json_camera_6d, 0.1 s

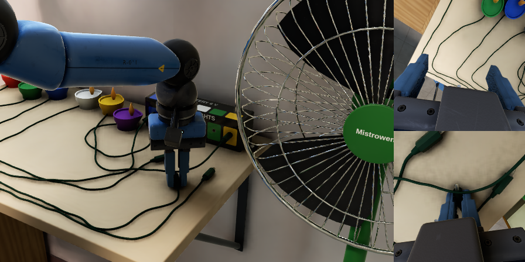R -38 85 891, -2 89 46, 99 -5 15, 12. L -495 -250 1051, -2 89 46, 100 6 -7, 94. Base. Camera 505, 2 -89 -46
{"right": {"position": [-0.038, 0.085, 0.891], "rotation": [-0.158, -0.461, 0.873, 0.987, -0.053, 0.151], "gripper": 0.012}, "left": {"position": [-0.495, -0.250, 1.051], "rotation": [0.084, -0.462, 0.883, 0.996, 0.056, -0.066], "gripper": 0.094}, "base": [0.000, 0.000, 0.000]}

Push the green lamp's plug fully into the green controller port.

{"right": {"position": [-0.037, 0.081, 0.889], "rotation": [-0.158, -0.462, 0.873, 0.987, -0.053, 0.151], "gripper": 0.000}, "left": {"position": [-0.495, -0.250, 1.051], "rotation": [0.084, -0.462, 0.883, 0.996, 0.056, -0.066], "gripper": 0.094}, "base": [0.000, 0.000, 0.000]}
